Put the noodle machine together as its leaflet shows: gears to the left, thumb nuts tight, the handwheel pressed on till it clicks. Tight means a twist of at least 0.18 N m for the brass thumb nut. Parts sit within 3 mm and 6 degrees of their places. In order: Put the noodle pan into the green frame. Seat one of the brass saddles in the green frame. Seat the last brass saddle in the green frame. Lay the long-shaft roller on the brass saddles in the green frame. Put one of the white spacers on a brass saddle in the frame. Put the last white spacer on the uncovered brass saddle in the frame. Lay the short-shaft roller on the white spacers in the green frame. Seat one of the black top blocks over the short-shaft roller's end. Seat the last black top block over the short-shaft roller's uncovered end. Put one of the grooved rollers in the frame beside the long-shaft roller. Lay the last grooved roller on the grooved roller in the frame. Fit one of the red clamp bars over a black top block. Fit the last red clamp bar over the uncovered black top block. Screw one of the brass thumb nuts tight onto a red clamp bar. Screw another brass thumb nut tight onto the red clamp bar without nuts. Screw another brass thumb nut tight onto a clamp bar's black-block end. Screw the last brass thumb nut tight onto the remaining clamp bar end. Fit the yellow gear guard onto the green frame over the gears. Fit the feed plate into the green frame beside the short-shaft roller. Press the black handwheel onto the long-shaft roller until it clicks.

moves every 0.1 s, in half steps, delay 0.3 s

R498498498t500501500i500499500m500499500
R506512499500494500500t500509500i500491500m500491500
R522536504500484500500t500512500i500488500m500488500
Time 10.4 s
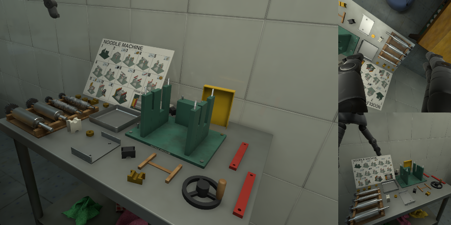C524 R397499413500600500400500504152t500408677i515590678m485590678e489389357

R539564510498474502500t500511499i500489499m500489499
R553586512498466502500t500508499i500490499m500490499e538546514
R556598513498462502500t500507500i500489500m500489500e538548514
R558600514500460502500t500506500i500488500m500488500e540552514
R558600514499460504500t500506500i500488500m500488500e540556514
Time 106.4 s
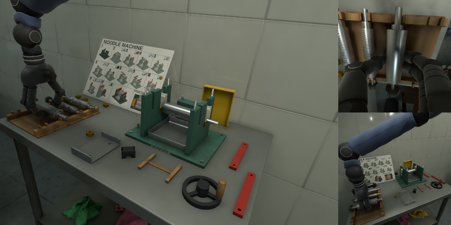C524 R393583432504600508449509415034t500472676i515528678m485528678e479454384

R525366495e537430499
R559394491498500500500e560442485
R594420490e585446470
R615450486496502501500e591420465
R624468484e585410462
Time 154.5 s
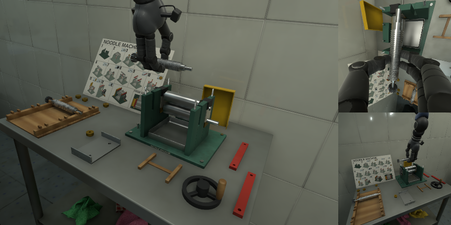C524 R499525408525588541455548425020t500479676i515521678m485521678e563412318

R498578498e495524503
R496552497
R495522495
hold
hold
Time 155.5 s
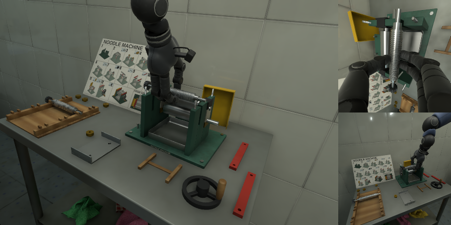C524 R508547403528585545456553428020t500479676i515522678m485521678e566421311

hold
hold
hold
R496496497
R496500497502498500500
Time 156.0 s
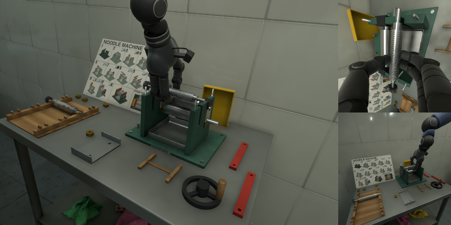C524 R508547403528585545456553428020t500479676i515522678m485521678e566421312

R498502500
R498504498
R496506497
R496506497
R496504497
R496502497
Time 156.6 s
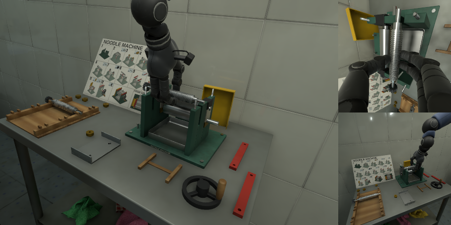C524 R508549404528584546457554428020t500479676i515522678m485521678e566422311

R496502497
R496504497
R496504497
hold
hold
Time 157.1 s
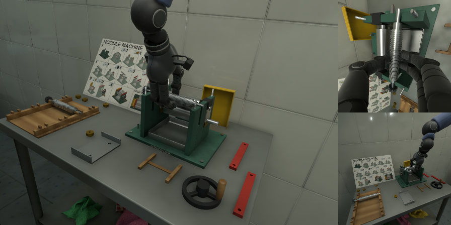C524 R508552404528584546457554428020t500479676i515522678m485522678e566423312

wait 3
R499494496
hold
hold
R497510495
R496528497
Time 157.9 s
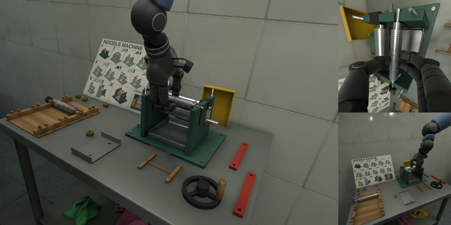C524 R508553404528584546457554428020t500479676i515522678m485521678e566424312

R496534497
R498532498e497514504
R496532497e499510506
R496526497e497508505
R496512497
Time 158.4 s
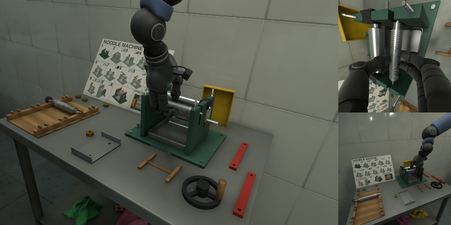C524 R508559403528584546457554428020t500479676i515522678m485521678e565426313

hold
hold
Rt500528487m500475489
hold
hold
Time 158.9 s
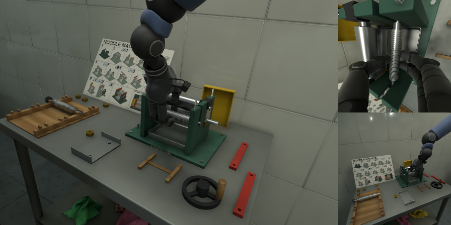C524 R508566403528584546457554428020t500479676i515522678m485521678e564428315

R496496497502500502500
R496498497
R498500498500500500500
R496500499
R496502497
R498494498
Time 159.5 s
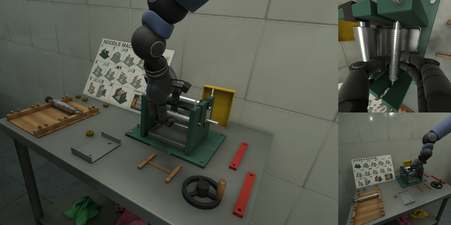C524 R508566403527584546456554428020t500479676i515522678m485521678e564428314

hold
hold
hold
hold
hold
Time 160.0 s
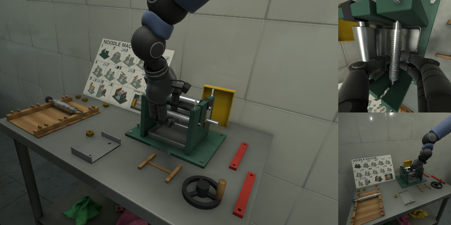C524 R508566403527584546456554428020t500479676i515521678m485521678e564429315

R498496498t500516494i500486495m500486495
Rt500502500i500498500m500499500
Rt500499500i500501500m500501500
Rt500498500i500502500m500502500
Rt500497499i500503499m500503499
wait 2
Rt500498500i500501500m500501500
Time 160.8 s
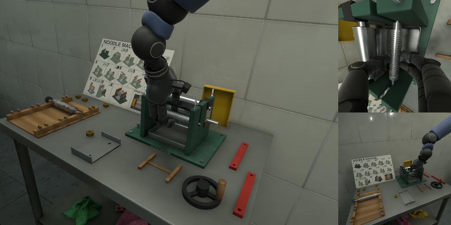C524 R508566403527584546456554428025t500476676i515524678m485524678e564429315

Rt500498501
Rm500501501
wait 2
R490472488t500498500i500502501m500501500
R484444478
R488416479m500501500
R492398488i500501500e513462476
R491384496e507454485
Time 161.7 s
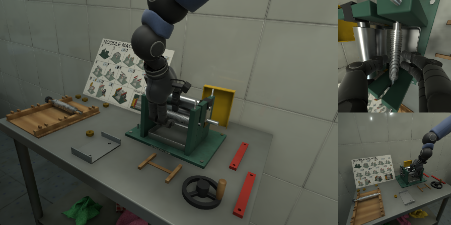C524 R508566403527584546456553428032t500472677i515526678m485527678e565428314

R479386504496500499500e501458504
R449414518491502502500e479464553
R418454535487502504500
R401496548485502505500
R395528548484502507500
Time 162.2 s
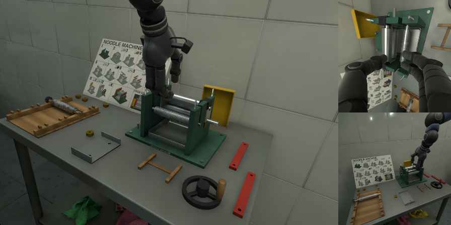C524 R504538400526585546456553427035t500470677i515528678m485528678e567418309

R397540545486500507500e427514610
R397540545486500507500
R398538543486500507500
R396538542486500507500
R397542545486500507500
